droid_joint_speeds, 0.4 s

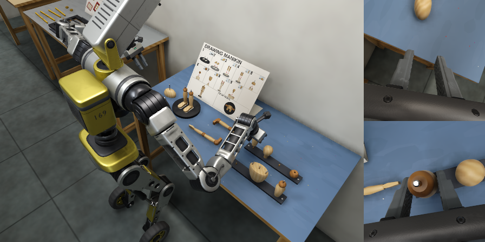R joints 5 48 -6 104 -140 69 16, 482 -389 96, 54 -1 -84, -2 -100 1, 35. L joints 47 87 -65 101 -60 58 -76, 383 352 155, 16 -56 -82, -97 -26 -1, 31. Torso joints 417. Base. Camera -257 -738 979, 45 53 -72, 75 -66 -1

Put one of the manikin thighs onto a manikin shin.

[0.24, 0.00, -0.13, 0.45, 0.17, 0.39, -0.05, 0.77, 0.00, 0.00, 0.00, 0.00, 0.00, 0.01, 0.01, 0.72, -0.003, 0.000, 0.000, 0.000]
